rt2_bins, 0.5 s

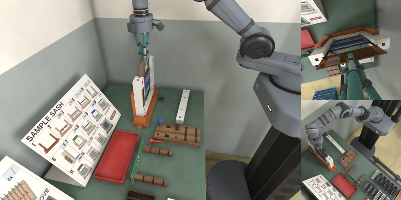R 642 -179 1080, -1 -1 -100, 45 -89 0, 9. Base. Camera 478 600 1468, 14 -76 -64, -99 -15 -3

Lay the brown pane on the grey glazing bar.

0 128 128 101 128 128 128 255 128 128 128
